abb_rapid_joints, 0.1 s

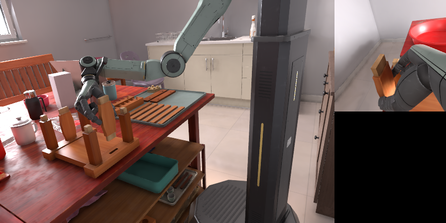R joints -47 32 68 57 -103 -26, 284 513 174, -70 -15 -70, -20 98 -1, 33, tips 19 21 149, 19 92 150, 8 54 76, -13 52 67. Torso joints 651. Base. Camera -407 902 469, 65 -66 -36, -73 -68 -9
MoveAbsJ [-46.8,31.7,68.3,57.1,-102.6,-26.3], vmax, fine, tool0;
g_MoveTo 33.3;
Set_thumb [19.0,20.7,148.5];
Set_index [18.8,91.7,149.7];
Set_middle [8.1,54.4,75.7];
Set_ring [-13.5,52.2,66.9];
Set_torso [650.7];
Set_base [0.0,0.0,0.0];

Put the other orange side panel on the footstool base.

MoveAbsJ [-46.6,31.1,64.3,56.1,-99.5,-30.7], vmax, fine, tool0;
g_MoveTo 17.7;
Set_thumb [20.5,42.1,144.6];
Set_index [21.6,70.8,145.8];
Set_middle [8.1,54.0,75.9];
Set_ring [-13.5,52.2,66.8];
Set_base [-0.2,0.0,0.0];
